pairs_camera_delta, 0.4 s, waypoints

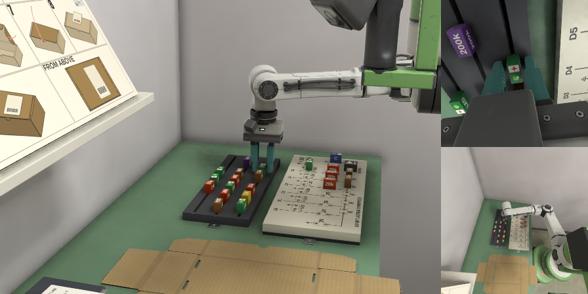R 109 51 1540, 0 95 30, 97 8 -24, 29. Base. Camera 530, 0 -95 -30

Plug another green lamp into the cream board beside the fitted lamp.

position x=+0 y=+1 z=+0 grip=-29 | base forward=+0 left=+0 turn_left=+0.0
